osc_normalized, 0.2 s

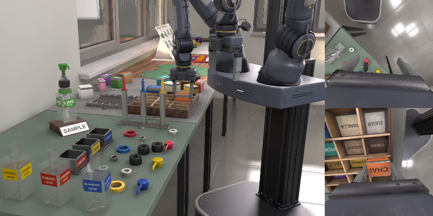R 281 -203 68, 0 0 -100, -72 70 0, 63. L 409 238 259, 0 0 -100, 0 100 0, 110. Base. Camera 1134 1141 495, -46 -84 -29, -87 49 0

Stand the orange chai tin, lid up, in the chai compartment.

[0.001, 0.000, -0.032, 0.000, 0.000, 0.000, -0.38, 0.000, 0.000, 0.000, 0.000, 0.000, 0.000, -1.00, 0.000, 0.000, 0.000]
